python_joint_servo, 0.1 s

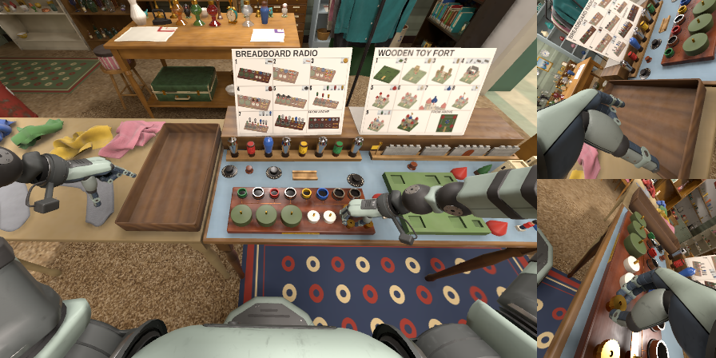R joints 136 41 -7 118 -14 -18 -100, 395 -250 812, -1 1 -100, 34 94 0, 17, tips 13 24 104, 20 55 105, 6 54 105, -8 34 48. L joints 150 11 -58 116 -62 -18 -54, 402 386 976, 0 0 -100, -86 50 0, 61, tips 12 11 103, 13 -89 104, 5 -36 62, -9 -34 55. Torso joints 671. Base. Camera 125 1 1397, 59 1 -80, 2 -100 0
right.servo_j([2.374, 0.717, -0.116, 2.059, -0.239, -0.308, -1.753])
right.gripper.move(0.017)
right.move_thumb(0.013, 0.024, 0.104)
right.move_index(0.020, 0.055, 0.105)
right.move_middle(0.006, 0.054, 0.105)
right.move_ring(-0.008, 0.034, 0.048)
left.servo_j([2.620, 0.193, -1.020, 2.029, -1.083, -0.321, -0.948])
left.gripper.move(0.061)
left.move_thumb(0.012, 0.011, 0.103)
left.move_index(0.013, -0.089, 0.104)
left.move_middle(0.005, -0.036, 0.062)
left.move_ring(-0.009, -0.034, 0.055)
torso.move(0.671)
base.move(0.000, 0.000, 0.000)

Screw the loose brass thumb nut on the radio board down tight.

right.servo_j([2.441, 0.778, -0.139, 2.237, -0.184, 0.104, -1.444])
right.gripper.move(0.003)
right.move_thumb(0.015, 0.041, 0.099)
right.move_index(0.018, 0.044, 0.102)
right.move_middle(0.005, 0.046, 0.102)
right.move_ring(-0.008, 0.035, 0.047)
left.servo_j([2.619, 0.193, -1.019, 2.027, -1.083, -0.320, -0.947])
left.move_index(0.013, -0.090, 0.104)
